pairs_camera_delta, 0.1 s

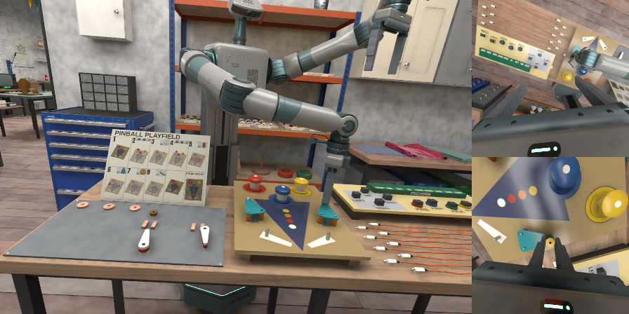R 314 143 812, -8 95 30, 44 -24 87, 23. L 488 -296 787, -7 95 30, -87 9 -48, 128. Base. Camera 452, 7 -95 -30

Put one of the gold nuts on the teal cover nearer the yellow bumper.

R: position x=-1 y=+5 z=+2 grip=-23 | L: position x=+0 y=+0 z=+0 rotation rx=+0.1 ry=+0.0 rz=+0.0 | base forward=+0 left=+0 turn_left=+0.0
